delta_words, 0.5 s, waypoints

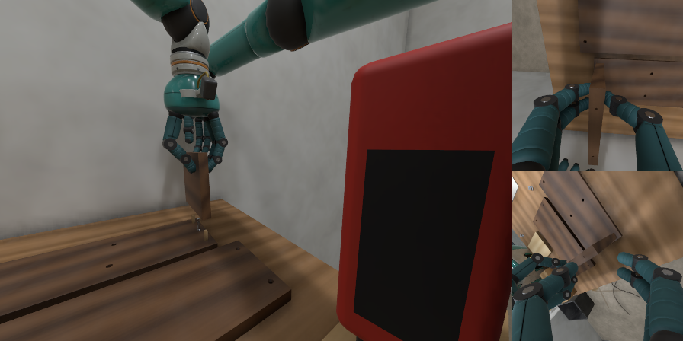R -148 -6 421, 1 91 -42, 3 42 91, 54, tips 0 -36 145, 12 35 147, -12 35 146. L -106 33 315, 2 100 6, -83 5 -56, 9, tips 0 13 144, 12 -13 146, -12 -13 146. Base. Camera 197, 0 14 99, 100 0 0

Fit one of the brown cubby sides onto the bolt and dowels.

R right 0 tipaway 0 open 1t500499500i500501500m500501500 L right 6 down 10 near 2 tipaway 1 ccw 1 tipleft 1 close 9t500469481i500527485m500528485 B500500500
